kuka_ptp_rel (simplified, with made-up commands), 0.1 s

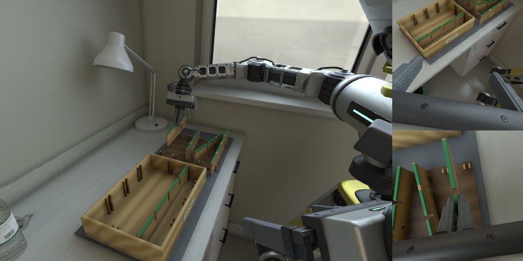R joints 91 51 -98 58 -59 75 -75, 563 -336 118, 11 45 -88, 97 -24 0, 5. L joints 9 60 27 136 -74 88 -23, 329 228 267, 38 -66 -65, -91 -39 -14, 110. Torso joints 358. Camera 449 420 492, 4 -88 -47, -100 -7 4

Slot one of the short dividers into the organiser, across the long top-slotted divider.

R: PTP_REL {A1 3.11, A2 0.09, A3 -2.52, A4 3.06, A5 0.30, A6 -1.61, A7 5.08}
R: GRIP(0.3)
L: PTP_REL {A1 0.05, A2 0.03, A3 -0.03, A4 -0.04, A5 0.03, A6 0.00, A7 0.00}
